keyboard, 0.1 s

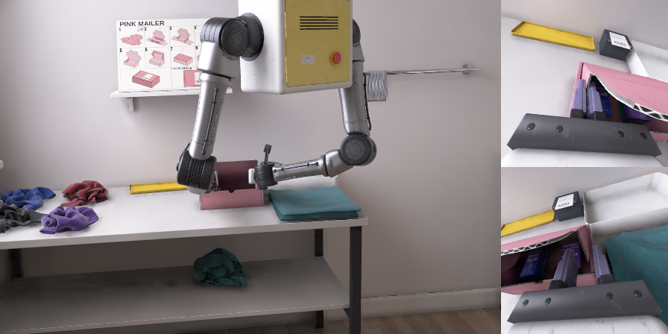R 19 477 2061, -12 24 96, 99 4 11, 28. L -191 484 2061, -14 24 96, 99 -4 16, 2. Base. Camera 591, -1 21 98, 100 3 0

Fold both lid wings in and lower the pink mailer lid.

R> d13 r3 w1 k2 q3 l1 z37
